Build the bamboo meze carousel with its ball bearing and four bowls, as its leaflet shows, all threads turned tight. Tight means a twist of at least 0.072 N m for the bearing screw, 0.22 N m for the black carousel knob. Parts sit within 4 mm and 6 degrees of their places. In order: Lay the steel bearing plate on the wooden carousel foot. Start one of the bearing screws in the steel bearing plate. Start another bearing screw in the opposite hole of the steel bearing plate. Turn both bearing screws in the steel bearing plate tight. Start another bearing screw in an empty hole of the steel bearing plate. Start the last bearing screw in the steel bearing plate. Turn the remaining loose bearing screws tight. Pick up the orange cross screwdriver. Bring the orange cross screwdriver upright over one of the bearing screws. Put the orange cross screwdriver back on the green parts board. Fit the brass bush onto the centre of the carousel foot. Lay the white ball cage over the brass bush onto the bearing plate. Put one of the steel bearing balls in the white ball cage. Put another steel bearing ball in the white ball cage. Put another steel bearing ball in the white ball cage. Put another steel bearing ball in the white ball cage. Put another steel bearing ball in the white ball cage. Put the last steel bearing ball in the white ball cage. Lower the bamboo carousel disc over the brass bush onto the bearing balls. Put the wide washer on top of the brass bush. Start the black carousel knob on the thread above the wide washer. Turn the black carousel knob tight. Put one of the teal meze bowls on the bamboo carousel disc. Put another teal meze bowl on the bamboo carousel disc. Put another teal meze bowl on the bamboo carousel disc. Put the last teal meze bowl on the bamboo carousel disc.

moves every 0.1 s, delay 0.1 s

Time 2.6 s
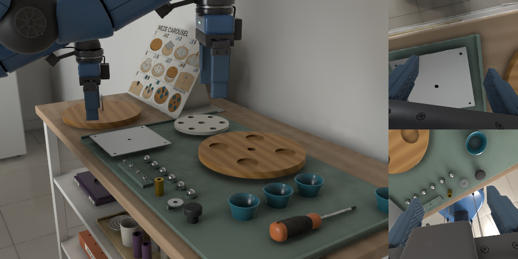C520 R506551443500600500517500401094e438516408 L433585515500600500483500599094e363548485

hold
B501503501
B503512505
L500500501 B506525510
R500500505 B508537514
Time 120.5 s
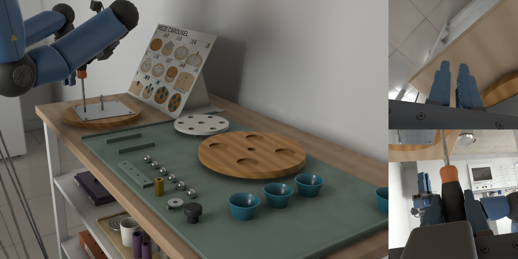C520 R417560556437558552436500423033e405548465 L389593620500600500594500466014e346548554

R500500500
R500501500
R501506498500502500500
R502510496500504500500
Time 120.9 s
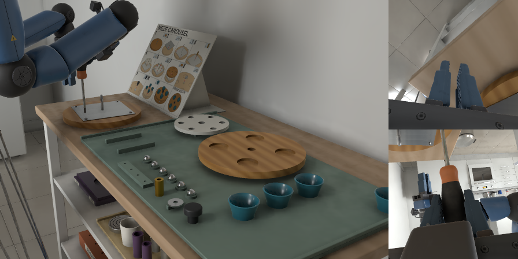C520 R417560556438558553436500424033e405548464 L389592620500600500594500466014e346548554

R502510496
R501508498
hold
R500503500499501500500
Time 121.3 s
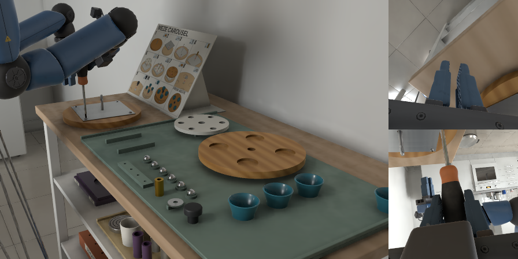C520 R417564555439557555433501425033e403548463 L389592620500600500594500466014e346548554

R500503501499508500500
R500503501499515500500
R499503500499518500500
R499503500500518500500
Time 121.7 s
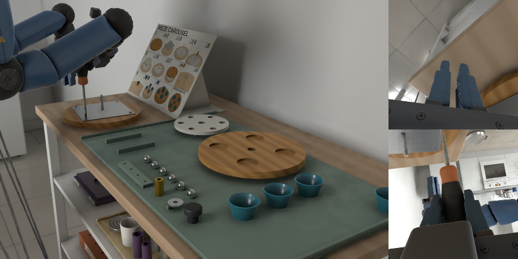C520 R418564555448557563423500436033e398548456 L389593620500600500594500466014e346548554

R500503500499518500500
R500503501499518500500
R500503500499519500500
R500503500499518501500
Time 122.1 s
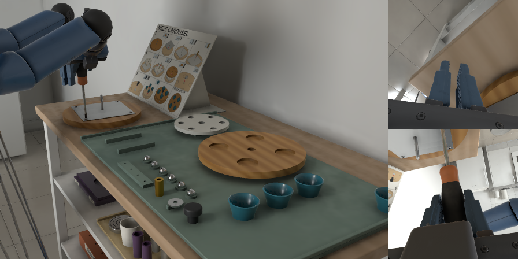C520 R417564555467557575408501460033e391546445 L389592620500600500594500466014e346548554

R500503500499511501500
R500502500
R500499500499499501500
R500494500498497501500
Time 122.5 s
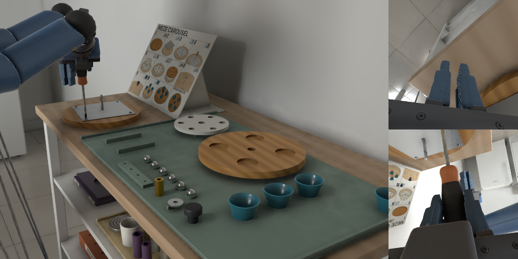C520 R418564555477557579404501472033e390546442 L389592620500600500594500466014e346548554

R499489502
R498486503500499500500
R498492501
hold
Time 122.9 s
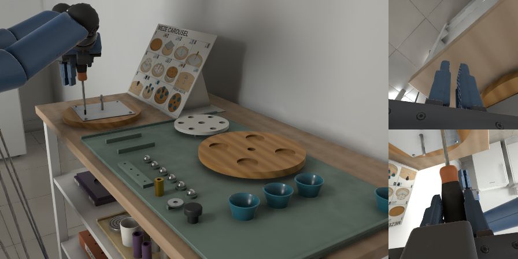C520 R417560556475558578405500469032e392546444 L389592620500600500594500466014e346548554

hold
hold
R494500514500495500500
R486500527500489500500
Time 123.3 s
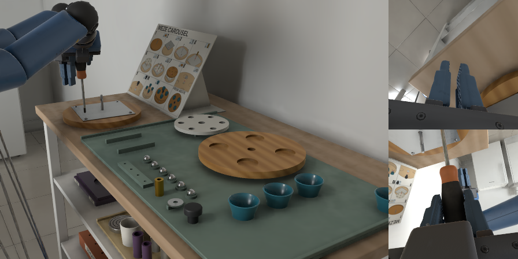C520 R417560556474558577405500468032e393547447 L389592620500600500594500466014e346548554

R482499534500486500500
R481499537500485500500
R481500537500484500500
R481499536500485500500
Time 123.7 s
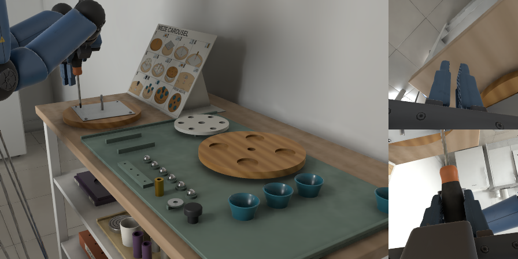C520 R409560572458558570414500448032e403548464 L389592620500600500594500466014e346548554

R482499533500486500500
R485499528500488500500
R492499516500493500500
hold
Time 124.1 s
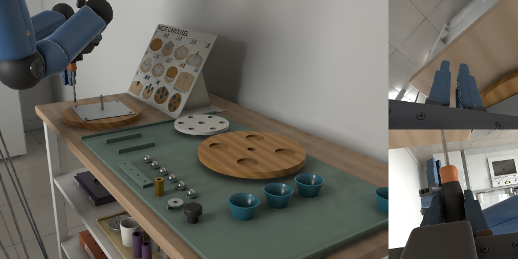C520 R402559586445558560426500433032e408546478 L389592620500600500594500466014e346548554

hold
hold
hold
hold
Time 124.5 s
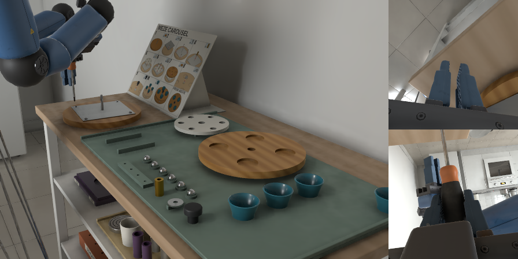C520 R402559586444558560427500432032e408546478 L389592620500600500594500466014e346548554

R500506499500499500500
R501512497
R501511497
R501508498
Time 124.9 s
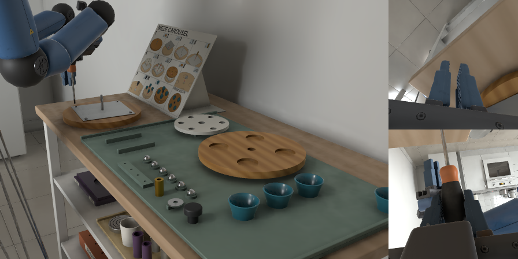C520 R402563585444558559427500431032e407546477 L389593620500600500594500466014e346548554

R500504499
R500503500500501500500
R500503501499507500500
R499503501499515500500
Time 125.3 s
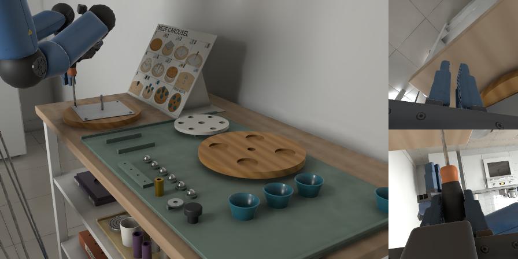C520 R402564585445557561426500433032e407547475 L389592620500600500594500466014e346548554

R499503500500518500500
R500503500500518500500
R500503500499518500500
R500503500499519500500
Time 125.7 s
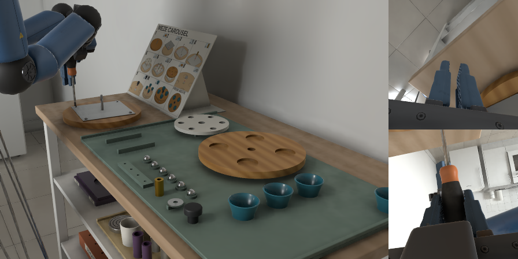C520 R402564585463557573411501454032e403548466 L389592620500600500594500466014e346548554

R500503500499519501500
R500503500499517501500
R500503500499511501500
R500502500499504501500
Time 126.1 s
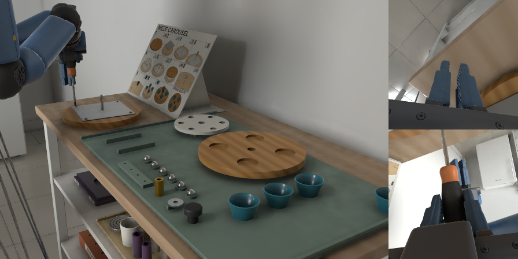C520 R402564585483557580402501478032e401548461 L389592620500600500594500466014e346548554

R500499500499499501500
R500494500499497501500
R499489502
R499486503
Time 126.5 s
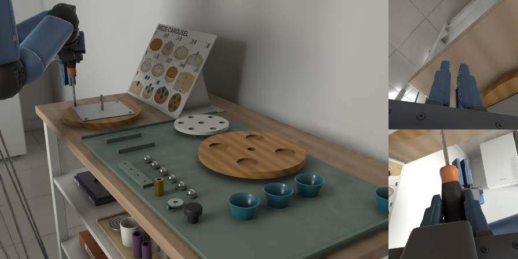C520 R402562586481558579403500477032e401548463 L389593620500600500594500466014e346548554

R499492501
hold
hold
hold
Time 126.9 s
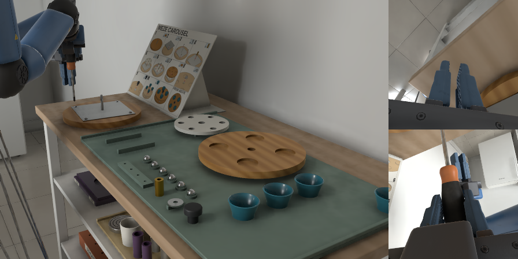C520 R402559586481558579403500477032e402548464 L389592620500600500594500466014e346548554

R510500506500495500500
R520500511500489500500
R525500514500486500500
R528500515500485500500
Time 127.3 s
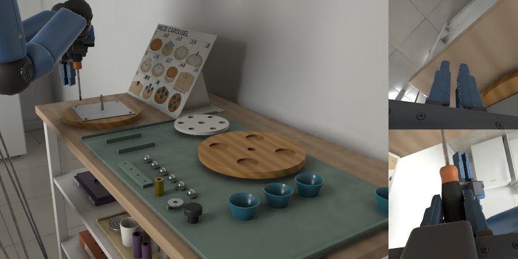C520 R409560590470558576407500463032e405547472 L389592620500600500594500466014e346548554

R530499515500485500500
R530499515500485500500
R529500514500484499500
R529499513500484499500
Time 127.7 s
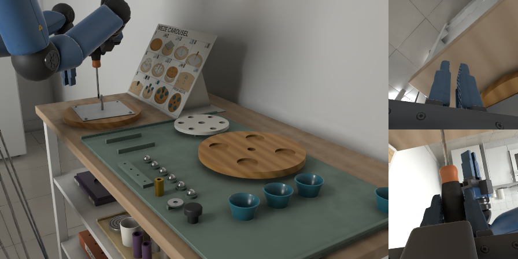C520 R422560597452557566419500442032e415542488 L389592620500600500594500466014e346548554

R526499512500486500500
R522499511500489500500
R513499506500494500500
hold
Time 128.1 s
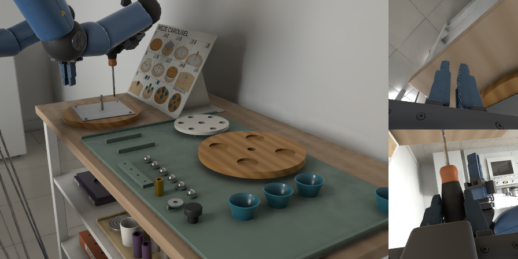C520 R432559602441557557430500429032e425535500 L389593620500600500594500466014e346548554

hold
hold
hold
hold
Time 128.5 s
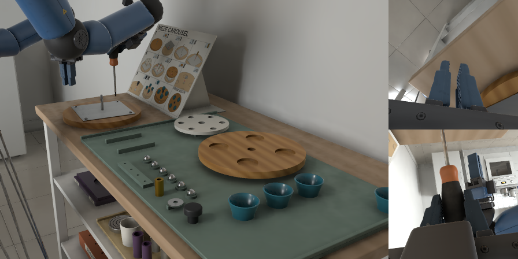C520 R431559601442557558430500429032e425535500 L389592620500600500594500466014e346548554

hold
R499500500
hold
hold
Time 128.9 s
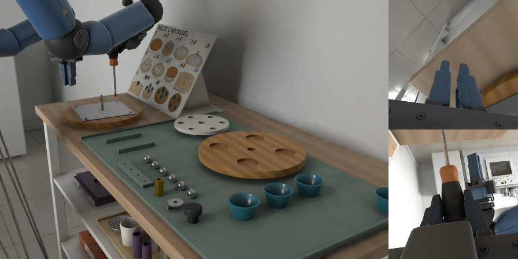C520 R431559602442557558430500429032e425535500 L389592620500600500594500466014e346548554

hold
R502505498500499500500
R503511496
R503511497
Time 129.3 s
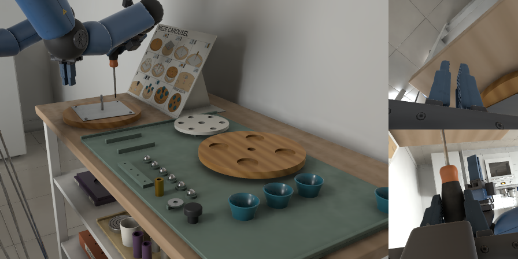C520 R432563601441557557430500428032e425535499 L389592620500600500594500466014e346548554

R501508499
R500504500
R499503499500501499500
R499503500499508499500
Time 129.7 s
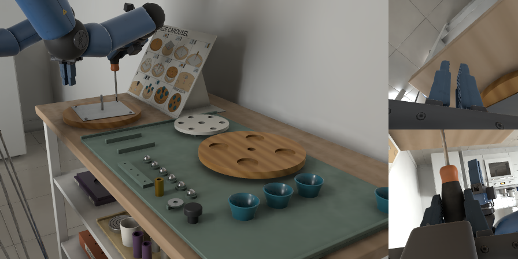C520 R432563600442557558430500429032e425536499 L389592620500600500594500466014e346548554

R500503501499515500500
R500503500499517500500
R500503500500518500500
R500503500500519500500
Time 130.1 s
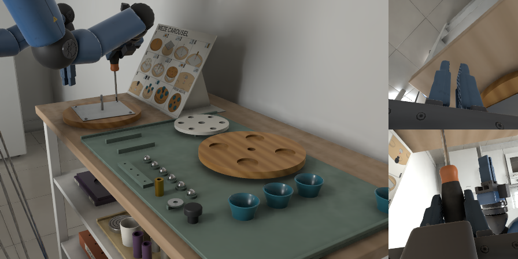C520 R432563601457557570415500448032e418541491 L389592620500600500594500466014e346548554

R500503500499519500500
R500503500499518500500
R500503500499517501500
R501503500499511501500
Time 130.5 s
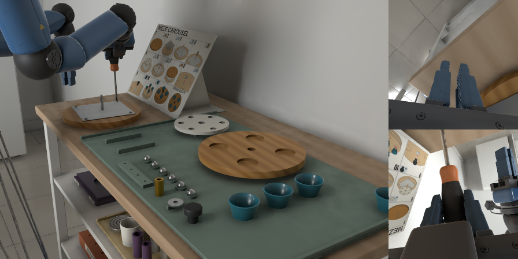C520 R432563601478557579404501472032e412544483 L389592620500600500594500466014e346548554

R500502499
R500499499500500501500
R500494500499498500500
R499489502499498500500
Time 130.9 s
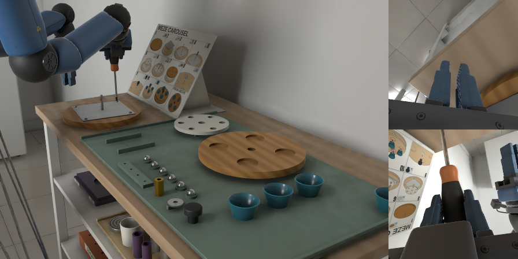C520 R432563601479557579404500474032e412544483 L389593620500600500594500466014e346548554

R499486503
R499492502
hold
hold
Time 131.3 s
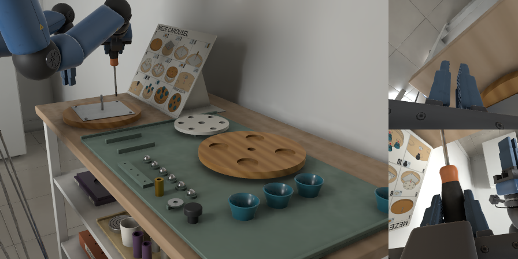C520 R432559602478558579404500473032e413544485 L389592620500600500594500466014e346548554

hold
hold
R505499487500493500500
R512499473500486500500
